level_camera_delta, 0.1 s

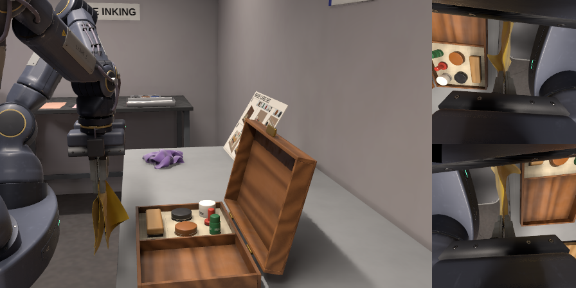R -243 315 905, 0 100 0, 98 0 18, 3. L -263 315 1013, -1 100 1, -98 -1 -18, 3. Base. Camera 1366, 0 24 97, 100 -1 0

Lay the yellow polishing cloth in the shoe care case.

R499500498500500500499 L499500498500500500497 B496462501
